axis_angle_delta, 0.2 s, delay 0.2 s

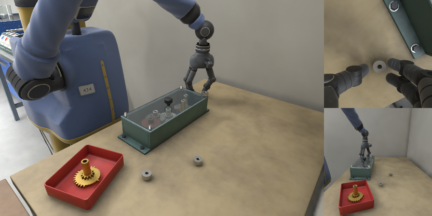R 498 317 861, 0 -1 -100, -57 -82 0, 31, tips 0 -27 177, 15 26 178, -15 26 178. Base. Camera 1000 -501 1283, -58 65 -48, 74 67 0

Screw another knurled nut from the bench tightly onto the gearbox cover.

position: 0.2 -0.1 -1.5; rotation: 0.55 0.01 -0.84 0.1; gripper: 0.4; thumb: 0.0 0.8 0.0; index: 0.0 -0.9 0.0; middle: 0.0 -0.7 0.0
base: 0.0 0.0 0.0
